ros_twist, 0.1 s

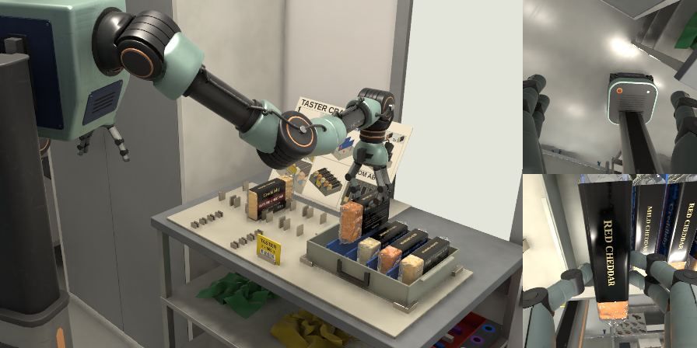R 473 -579 179, -9 0 -100, -39 -92 3, 34, tips 0 -25 145, 12 26 147, -12 26 147. L 524 213 160, -1 1 -100, 0 -100 -1, 126, tips 0 75 145, 12 -74 147, -12 -74 147. Base. Camera -911 -841 843, 86 33 -40, 36 -93 1

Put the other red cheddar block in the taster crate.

right_twist: {linear: {x: 0.004, y: 0.006, z: -0.101}, angular: {x: -0.03, y: -0.01, z: 0.00}}
right_gripper: {position: 0.019}
right_thumb: {thumb_x: 0.000, thumb_y: 0.000, thumb_z: 0.000}
right_index: {index_x: 0.000, index_y: 0.000, index_z: 0.000}
right_middle: {middle_x: 0.000, middle_y: 0.000, middle_z: 0.000}
left_twist: {linear: {x: 0.000, y: 0.000, z: 0.000}, angular: {x: 0.00, y: 0.00, z: 0.00}}
left_gripper: {position: 0.126}
left_thumb: {thumb_x: 0.000, thumb_y: 0.000, thumb_z: 0.000}
left_index: {index_x: 0.000, index_y: 0.000, index_z: 0.000}
left_middle: {middle_x: 0.000, middle_y: 0.000, middle_z: 0.000}
cmd_vel: {linear: {x: 0.000, y: 0.000}, angular: {z: 0.00}}
